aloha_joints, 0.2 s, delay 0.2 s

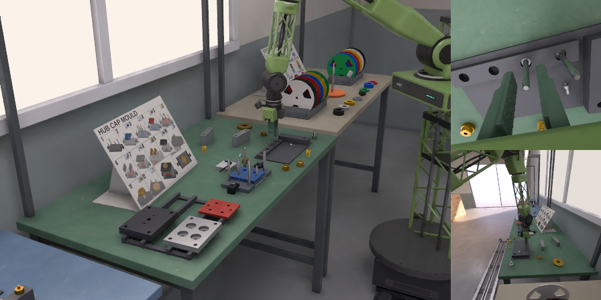R joints 7 54 117 0 8 40, 757 -83 50, 0 0 -100, -72 -70 0, 26. Torso joints 816. Base. Camera 1512 1757 788, -27 -89 -37, -96 29 -2
[0.118, 0.949, 2.045, -0.008, 0.146, 0.692, 0.25, 0.816, 0.000, 0.000, 0.000]

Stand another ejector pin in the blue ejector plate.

[0.118, 0.949, 2.045, -0.008, 0.147, 0.691, 0.00, 0.816, 0.000, 0.000, 0.000]
